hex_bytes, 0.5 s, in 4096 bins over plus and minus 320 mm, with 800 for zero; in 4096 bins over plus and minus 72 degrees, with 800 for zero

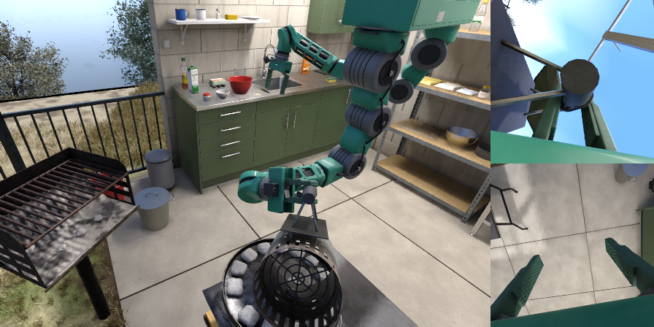R 161 398 1362, -16 98 -8, -58 -3 82, 104. L 163 361 470, 52 -48 -70, 1 -82 57, 28. Base. Camera 953, 2 53 85, 100 -3 0

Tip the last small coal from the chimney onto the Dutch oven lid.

80080080080080080000085F8397B87A88137A8FFF800800800
